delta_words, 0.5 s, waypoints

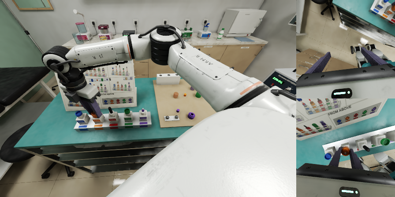R -250 384 275, 0 100 0, 94 0 -35, 34. L -404 230 -52, 0 100 0, 81 0 59, 128. Base. Head -36 46. Camera 480, 0 72 69, 100 0 0

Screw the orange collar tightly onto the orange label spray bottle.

R down 1 cw 57 close 6 L right 0 B500500500
